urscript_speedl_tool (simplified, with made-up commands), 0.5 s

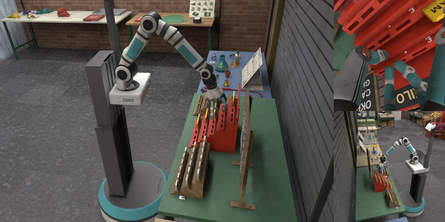R 282 877 1391, 35 93 -9, 91 -36 -22, 19, tips 0 -17 146, 111 -36 131, 10 14 147, -10 14 146, -113 -37 129. Base. Camera 1144, -2 54 84, 100 5 0

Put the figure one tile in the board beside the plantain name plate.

speedl(in_tool([-0.219, -0.104, 0.019, 0.16, 0.00, -0.01]), a=5)
rq_move(224)
set_thumb([0.000, 0.000, 0.000])
set_index([0.000, 0.000, 0.000])
set_middle([0.000, 0.000, 0.000])
set_ring([0.000, 0.000, 0.000])
set_little([0.000, 0.000, 0.000])
set_base([0.000, 0.000, 0.000])
